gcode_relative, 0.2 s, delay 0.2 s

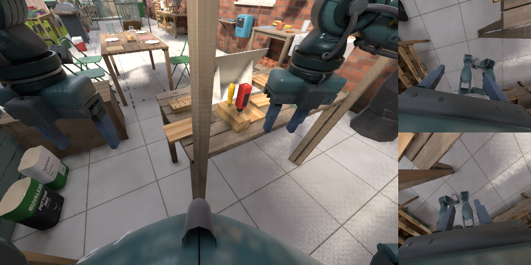R 358 -185 281, -1 1 -100, -1 -100 -1, 45. L 299 216 294, -1 -1 -100, 0 -100 1, 89. Base. Head 0 44. Camera 111 0 500, 72 0 -69, 0 -100 0

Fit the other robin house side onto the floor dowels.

M100 (base) -0.2 -28.7 3.9
